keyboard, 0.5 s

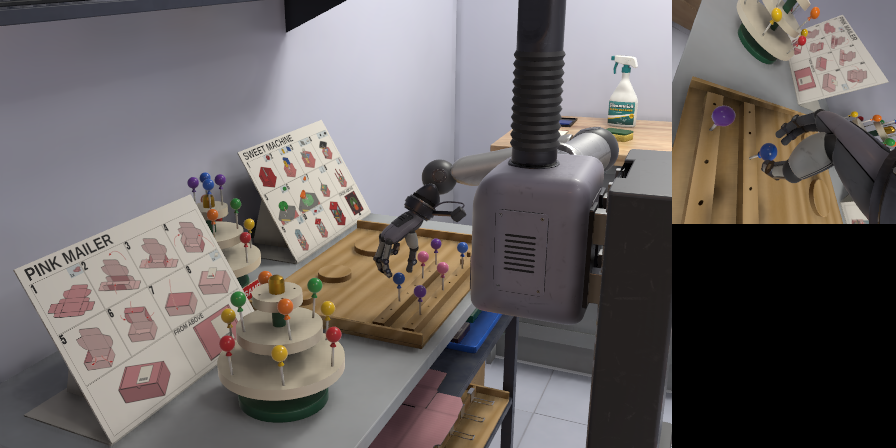R 106 578 1403, 0 100 0, -93 0 -35, 34, tips 12 16 105, 20 63 105, 5 62 105, -8 34 55. Base. Camera 676, -1 32 95, 100 3 0

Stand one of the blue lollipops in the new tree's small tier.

> f8 x16 thumb 0 6 0 index 0 -6 0 middle 0 -7 0
